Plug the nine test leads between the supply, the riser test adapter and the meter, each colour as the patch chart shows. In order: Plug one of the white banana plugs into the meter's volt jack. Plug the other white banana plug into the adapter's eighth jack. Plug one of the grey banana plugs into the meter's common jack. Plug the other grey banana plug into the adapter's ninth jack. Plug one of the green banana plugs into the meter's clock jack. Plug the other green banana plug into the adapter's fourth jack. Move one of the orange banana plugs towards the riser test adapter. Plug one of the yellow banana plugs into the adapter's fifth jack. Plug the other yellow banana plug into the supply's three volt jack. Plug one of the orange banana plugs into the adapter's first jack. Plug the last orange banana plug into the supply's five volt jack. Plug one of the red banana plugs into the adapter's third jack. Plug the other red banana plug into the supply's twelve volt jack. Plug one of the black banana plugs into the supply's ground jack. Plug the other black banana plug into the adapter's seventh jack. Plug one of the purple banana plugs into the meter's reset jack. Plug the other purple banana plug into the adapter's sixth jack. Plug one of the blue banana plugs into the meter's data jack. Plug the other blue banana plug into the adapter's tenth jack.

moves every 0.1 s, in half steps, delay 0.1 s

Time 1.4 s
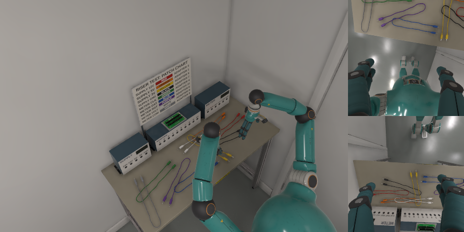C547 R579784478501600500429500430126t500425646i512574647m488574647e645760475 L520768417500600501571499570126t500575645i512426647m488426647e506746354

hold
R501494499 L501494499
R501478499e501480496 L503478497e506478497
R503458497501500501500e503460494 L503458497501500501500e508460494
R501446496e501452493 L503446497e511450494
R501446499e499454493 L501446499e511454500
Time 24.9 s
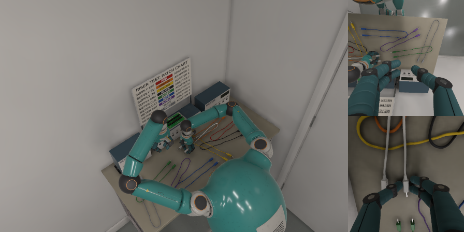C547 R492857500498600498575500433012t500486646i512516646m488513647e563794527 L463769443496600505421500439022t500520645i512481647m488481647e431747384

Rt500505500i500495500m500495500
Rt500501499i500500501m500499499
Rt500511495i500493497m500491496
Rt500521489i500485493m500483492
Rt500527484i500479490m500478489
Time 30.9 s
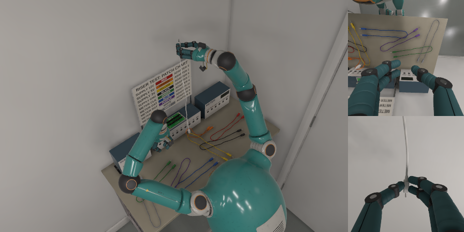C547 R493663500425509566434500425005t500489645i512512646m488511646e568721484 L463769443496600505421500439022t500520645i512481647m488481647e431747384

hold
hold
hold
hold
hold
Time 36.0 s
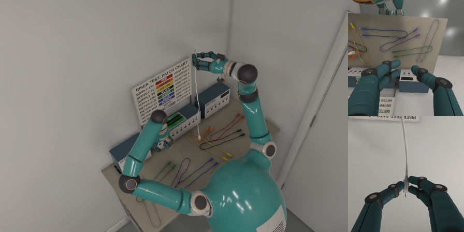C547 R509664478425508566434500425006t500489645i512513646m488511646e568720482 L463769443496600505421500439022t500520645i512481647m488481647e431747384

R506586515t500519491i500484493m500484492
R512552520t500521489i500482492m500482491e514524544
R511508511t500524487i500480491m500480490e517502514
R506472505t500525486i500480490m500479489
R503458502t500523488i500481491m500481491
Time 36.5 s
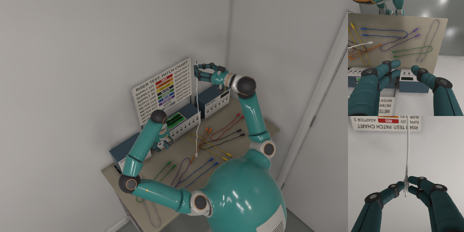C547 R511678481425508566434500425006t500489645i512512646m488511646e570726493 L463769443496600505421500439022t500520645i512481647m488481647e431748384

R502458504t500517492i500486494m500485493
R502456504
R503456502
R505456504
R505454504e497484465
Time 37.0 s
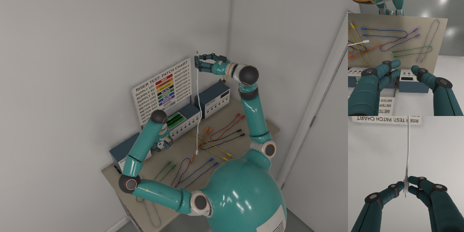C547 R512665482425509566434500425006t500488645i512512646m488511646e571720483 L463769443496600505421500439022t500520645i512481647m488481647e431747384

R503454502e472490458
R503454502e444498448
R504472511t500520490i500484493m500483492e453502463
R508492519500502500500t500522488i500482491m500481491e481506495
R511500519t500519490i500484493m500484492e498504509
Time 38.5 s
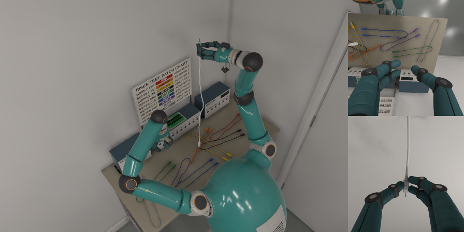C547 R514655485426509566434500425006t500488645i512512646m488511646e563719475 L463769443496600505421500439022t500520645i512481647m488481647e431747384

hold
hold
hold
hold
hold
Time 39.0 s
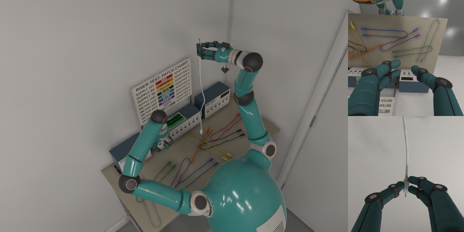C547 R514655485426509566434500425006t500488645i512512646m488511646e563719475 L463769443496600505421500439022t500520645i512481647m488481647e431747384

hold
hold
hold
hold
hold
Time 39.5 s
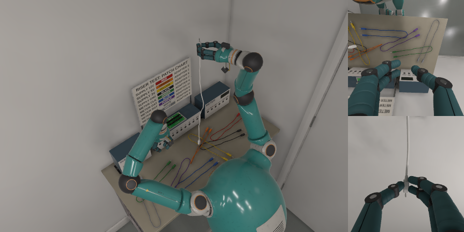C547 R514655485426509566434500425006t500488645i512512646m488511646e563719475 L463769443496600505421500439022t500520645i512481647m488481647e431747384

hold
hold
hold
hold
hold
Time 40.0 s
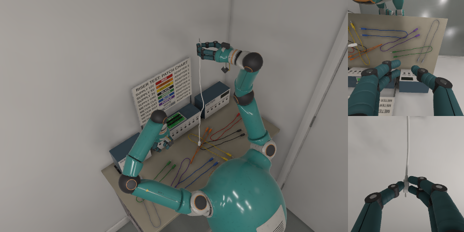C547 R514655485426509566434500425006t500488645i512512646m488511646e563719475 L463769443496600505421500439022t500520645i512481647m488481647e431747384

hold
hold
hold
hold
hold
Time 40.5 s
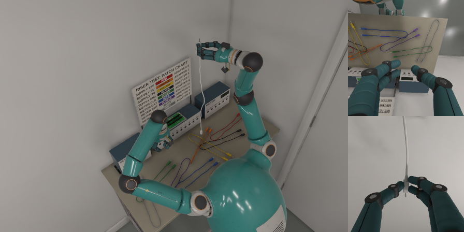C547 R514655485426509566434500425006t500488645i512512646m488511646e563719475 L463769443496600505421500439022t500520645i512481647m488481647e431747384

hold
hold
hold
hold
hold
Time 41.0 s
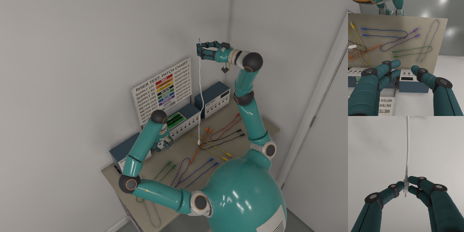C547 R514655485426509566434500425006t500488645i512512646m488511646e563719475 L463769443496600505421500439022t500520645i512481647m488481647e431747384

hold
hold
hold
hold
hold
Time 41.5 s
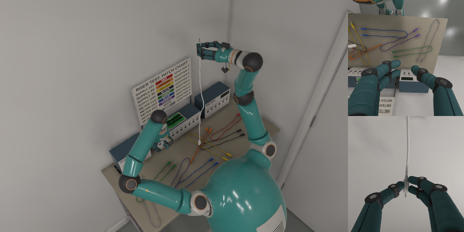C547 R514655485426509566434500425006t500488645i512512646m488511646e563719475 L463769443496600505421500439022t500520645i512481647m488481647e431747384

hold
Rm500484493
hold
hold
hold
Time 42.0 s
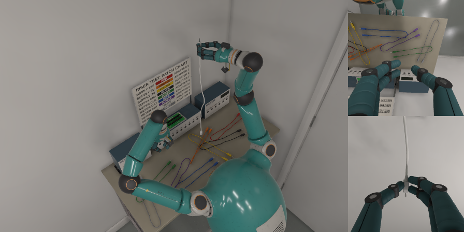C547 R514655485426509566434500425006t500488645i512512646m488511646e563719475 L463769443496600505421500439022t500520645i512481647m488481647e431747384

hold
hold
hold
hold
hold
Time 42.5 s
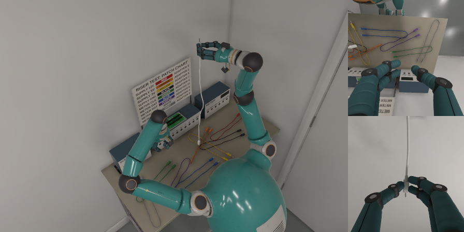C547 R514655485426509566434500425006t500488645i512512646m488511646e563719475 L463769443496600505421500439022t500520645i512481647m488481647e431747384

hold
hold
hold
hold
hold
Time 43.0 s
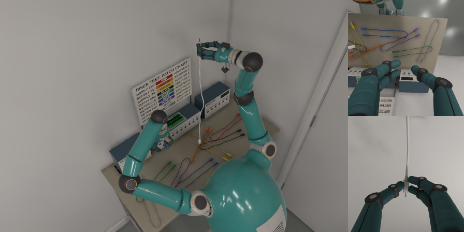C547 R514655485426509566434500425006t500488645i512512646m488511646e563719475 L463769443496600505421500439022t500520645i512481647m488481647e431747384

hold
hold
hold
hold
hold
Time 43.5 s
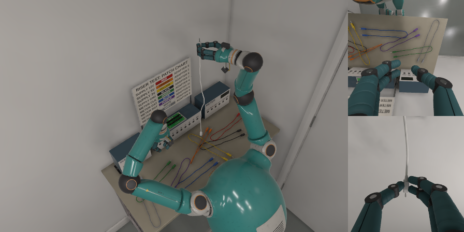C547 R514655485426509566434500425006t500488645i512512646m488511646e563719475 L463769443496600505421500439022t500520645i512481647m488481647e431747384

hold
hold
hold
hold
hold
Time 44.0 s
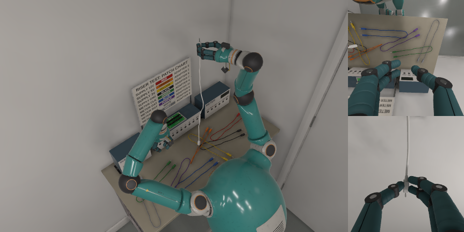C547 R514655485426509566434500425006t500488645i512512646m488511646e563719475 L463769443496600505421500439022t500520645i512481647m488481647e431747384

hold
hold
hold
hold
hold
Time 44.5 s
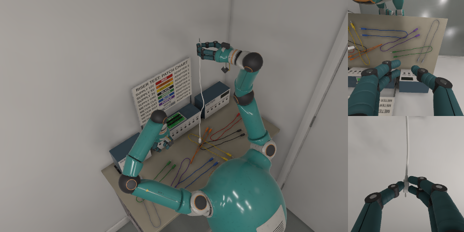C547 R514655485426509566434500425006t500488645i512512646m488511646e563719475 L463769443496600505421500439022t500520645i512481647m488481647e431747384

hold
hold
hold
hold
hold
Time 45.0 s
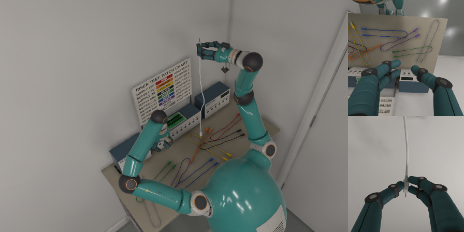C547 R514655485426509566434500425006t500488645i512512646m488511646e563719475 L463769443496600505421500439022t500520645i512481647m488481647e431747384

hold
hold
hold
hold
hold
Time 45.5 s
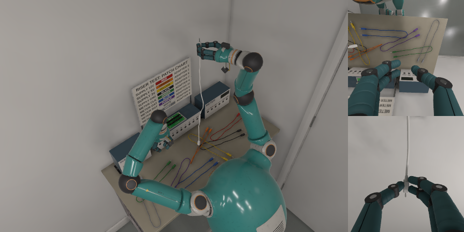C547 R514655485426509566434500425006t500488645i512512646m488511646e563719475 L463769443496600505421500439022t500520645i512481647m488481647e431747384

hold
hold
hold
hold
hold
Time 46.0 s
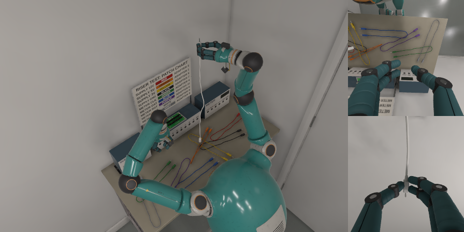C547 R514655485426509566434500425006t500488645i512512646m488511646e563719475 L463769443496600505421500439022t500520645i512481647m488481647e431747384

hold
hold
hold
hold
hold
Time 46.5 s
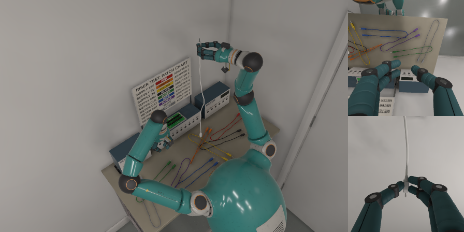C547 R514655485426509566434500425006t500488645i512512646m488511646e563719475 L463769443496600505421500439022t500520645i512481647m488481647e431747384

hold
hold
hold
hold
hold
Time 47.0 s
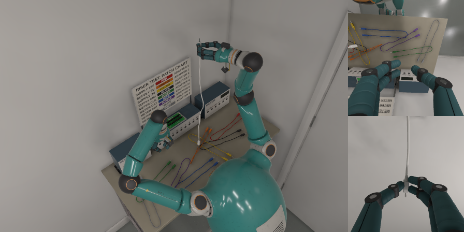C547 R514655485426509566434500425006t500488645i512512646m488511646e563719475 L463769443496600505421500439022t500520645i512481647m488481647e431747384

hold
hold
hold
hold
hold
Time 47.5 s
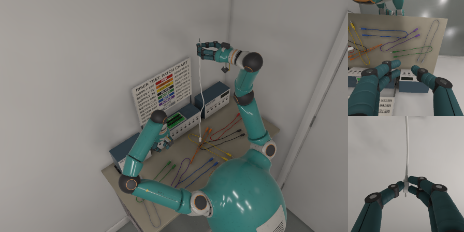C547 R514655485426509566434500425006t500488645i512512646m488511646e563719475 L463769443496600505421500439022t500520645i512481647m488481647e431747384

hold
hold
hold
hold
hold
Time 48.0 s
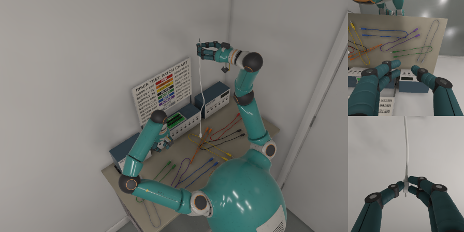C547 R514655485426509566434500425006t500488645i512512646m488511646e563719475 L463769443496600505421500439022t500520645i512481647m488481647e431747384

hold
hold
hold
hold
hold
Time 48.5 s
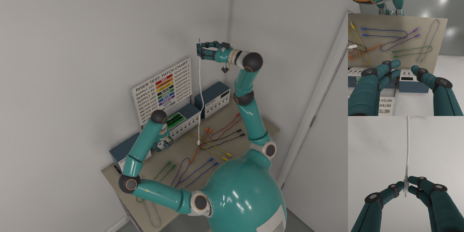C547 R514655485426509566434500425006t500488645i512512646m488511646e563719475 L463769443496600505421500439022t500520645i512481647m488481647e431747384

hold
hold
hold
hold
hold
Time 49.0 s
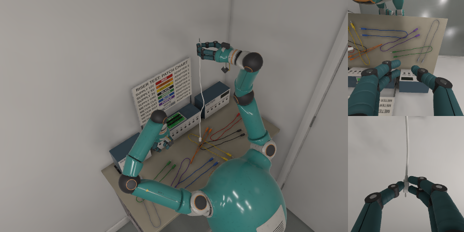C547 R514655485426509566434500425006t500488645i512512646m488511646e563719475 L463769443496600505421500439022t500520645i512481647m488481647e431747384

hold
hold
Rm500484492
hold
hold
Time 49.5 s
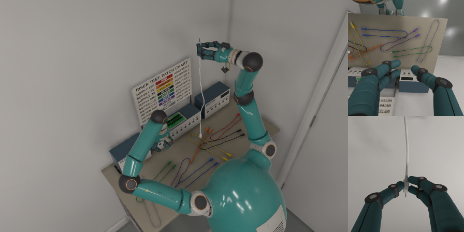C547 R514655485426509566434500425006t500488645i512512646m488511646e563719475 L463769443496600505421500439022t500520645i512481647m488481647e431747384

hold
hold
hold
hold
hold
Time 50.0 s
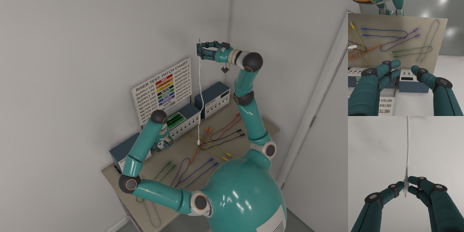C547 R514655485426509566434500425006t500488645i512512646m488511646e563719475 L463769443496600505421500439022t500520645i512481647m488481647e431747384

hold
hold
hold
hold
hold
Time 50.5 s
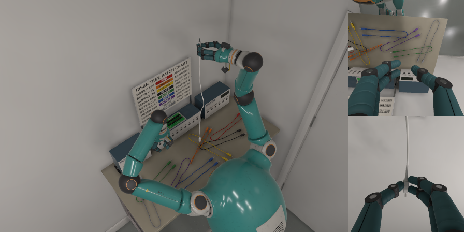C547 R514655485426509566434500425006t500488645i512512646m488511646e563719475 L463769443496600505421500439022t500520645i512481647m488481647e431747384

hold
hold
hold
hold
hold
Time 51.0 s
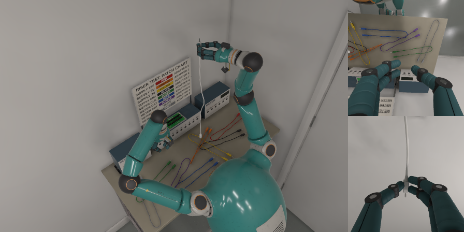C547 R514655485426509566434500425006t500488645i512512646m488511646e563719475 L463769443496600505421500439022t500520645i512481647m488481647e431747384

hold
hold
hold
hold
hold
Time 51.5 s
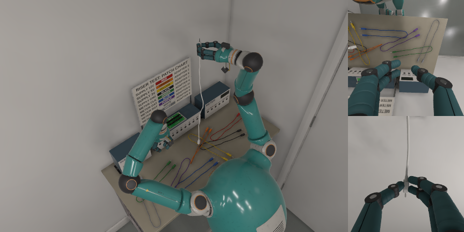C547 R514655485426509566434500425006t500488645i512512646m488511646e563719475 L463769443496600505421500439022t500520645i512481647m488481647e431747384

hold
hold
hold
hold
hold
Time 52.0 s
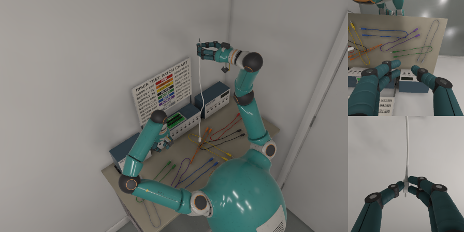C547 R514655485426509566434500425006t500488645i512512646m488511646e563719475 L463769443496600505421500439022t500520645i512481647m488481647e431747384

hold
hold
hold
hold
hold
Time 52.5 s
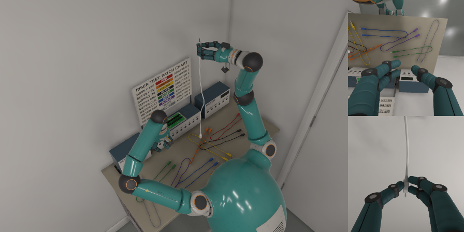C547 R514655485426509566434500425006t500488645i512512646m488511646e563719475 L463769443496600505421500439022t500520645i512481647m488481647e431747384

hold
hold
hold
hold
hold
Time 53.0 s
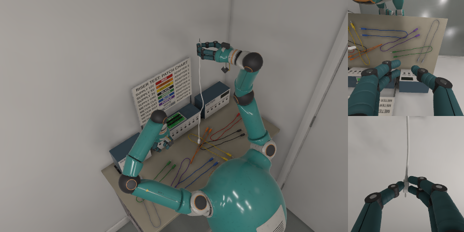C547 R514655485426509566434500425006t500488645i512512646m488511646e563719475 L463769443496600505421500439022t500520645i512481647m488481647e431747384

hold
hold
hold
hold
hold
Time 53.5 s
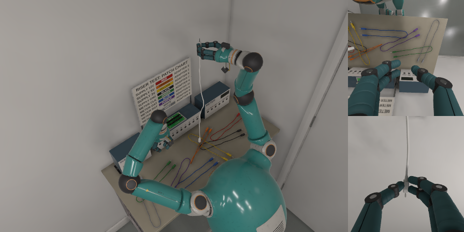C547 R514655485426509566434500425006t500488645i512512646m488511646e563719475 L463769443496600505421500439022t500520645i512481647m488481647e431747384

hold
hold
hold
hold
hold
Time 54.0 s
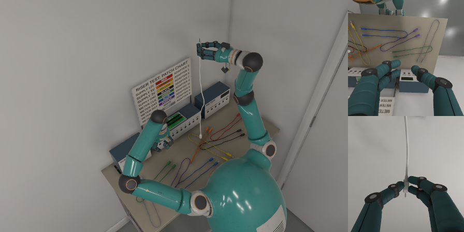C547 R514655485426509566434500425006t500488645i512512646m488511646e563719475 L463769443496600505421500439022t500520645i512481647m488481647e431747384

hold
hold
hold
hold
hold
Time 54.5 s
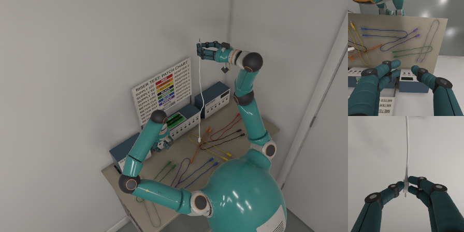C547 R514655485426509566434500425006t500488645i512512646m488511646e563719475 L463769443496600505421500439022t500520645i512481647m488481647e431747384

hold
hold
hold
hold
hold
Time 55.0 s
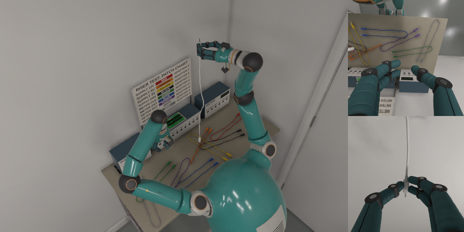C547 R514655485426509566434500425006t500488645i512512646m488511646e563719475 L463769443496600505421500439022t500520645i512481647m488481647e431747384

hold
hold
hold
R502532497497500495500e503510525
R507568495492500491500e534514557
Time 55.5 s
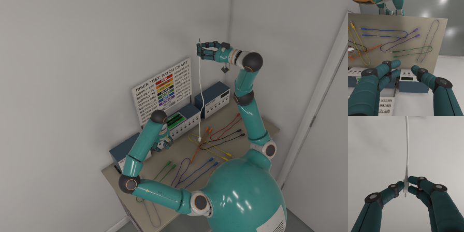C547 R514658485426510566434500425006t500488645i512512646m488511646e563719477 L463769443496600505421500439022t500520645i512481647m488481647e431747384

R507596498487500487500t500519491m500483492e569514574
R507616501485500483500t500522489i500484493m500481491e580514570
R504626498482498481500t500524487i500482492m500479490e570520560
R503630500480498480500t500525486i500481491m500478489e555524550
R506626505480500480500e544528547
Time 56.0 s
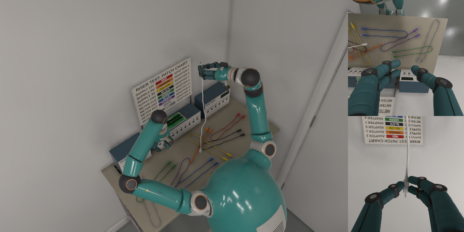C547 R516690484429529564433500425006t500489645i512512646m488510646e581725495 L463769443496600505421500439022t500520645i512481647m488481647e431748384

R514622518480500480500e541532548
R530610539480502477500e549536548
R547596560480506477500e559542548
R557584573479506478500e565546543
R559578580479506478500e577548535
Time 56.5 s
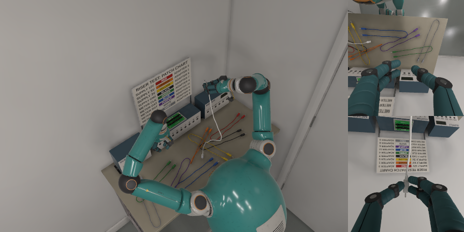C547 R524717494438550560431500428005t500489645i512512646m488510646e592733506 L463769443496600505421500439022t500520645i512481647m488481647e431747384

R563574582479508478500e583548527
R564572581479508478500e577550522
R561574581478508480500e568552517
R560576583478508480500e572550508
R563574582479508481500t500523488i500482492m500480490e570544499
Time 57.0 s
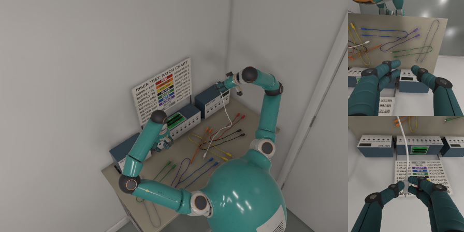C547 R541739516453573551426499433005t500489645i512512646m488510646e613747513 L463770443496600505421500439022t500520645i512481647m488481647e431748384

R563576582479508481500t500517492i500487495m500485493e561542497
R558582581479506481500
R552586576479506481500t500519491i500485494m500483492
R541594571481504482500t500518491i500486494m500484492
R532602566482504484500t500520490i500484493m500483492
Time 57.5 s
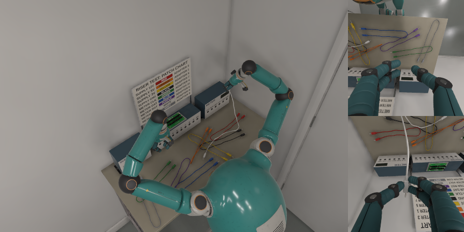C547 R559765539472589535422500437006t500488645i512513646m488511646e631761512 L463769443496600505421500439022t500520645i512481647m488481647e431747384

R524610560483502486500t500519490i500485493
R520614556484500488500t500521489i500483492m500482491
R518614555484500488500t500524487i500481491m500480490
R518614555484500488500t500525486i500480491m500479489
R520614556486500486500
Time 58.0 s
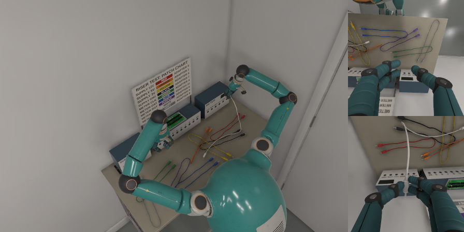C547 R565796555484597520422499438006t500489645i512512646m488510646e636768512 L463769443496600505421500439022t500520645i512481647m488481647e431747384

R518614555486500486500
R515614555484502488500
R512614555484502488500
R501608557487500490500e457520532
R487598556491500493500
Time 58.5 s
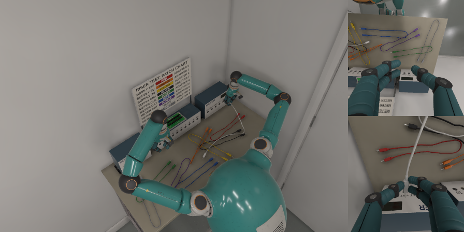C547 R569828570495600505421499438005t500489645i512512646m488510646e629774519 L463769443496600505421500439022t500520645i512481647m488481647e431747384

R477576548495500493500
R475558539
R476536527
R484522518t500523488i500482492m500481491
R493510509500500500500t500520490i500484493m500483492
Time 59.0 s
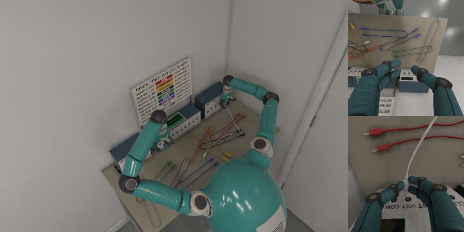C547 R564842579498600502421500438005t500489645i512512646m488510646e618780525 L463769443496600505421500439022t500520645i512481647m488481647e431747384

R498504503t500517492i500486494m500485493
hold
hold
R494502501502488501500
R490506503502478501500
